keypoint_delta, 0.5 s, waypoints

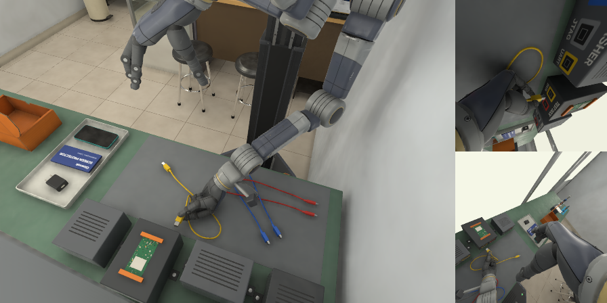R -95 266 365, 4 100 -4, -100 4 -3, 96, tips 15 -12 123, 21 106 124, 4 106 125, -13 107 122, -28 104 102. L -104 661 291, -90 5 -44, -7 -100 2, 2, tips 16 -35 125, 16 -58 126, 6 -45 63, -10 -43 56, -22 -42 51. Base. Camera 706, 2 78 62, 100 -3 0

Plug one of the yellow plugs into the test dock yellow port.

R500500500 L498502494499505501498496503t501488496i501512496m500500501r500500500l500500500 B500500500
